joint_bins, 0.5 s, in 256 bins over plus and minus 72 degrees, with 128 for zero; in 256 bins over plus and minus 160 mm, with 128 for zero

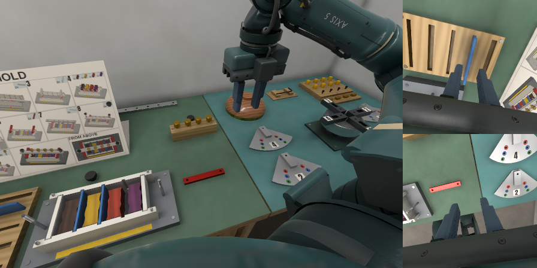R joints 100 74 -71 124 -71 112 -110, 328 -309 238, 0 -1 -100, -27 -96 1, 36. L joints 106 47 -117 87 -78 76 -69, 515 282 87, 0 0 -100, 97 -26 0, 26. Torso joints 394. Base. Camera 99 -44 466, 61 -39 -69, -53 -85 0

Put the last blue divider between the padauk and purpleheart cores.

128 128 128 128 128 128 128 83 122 128 127 128 124 122 129 60 128 128 128 128
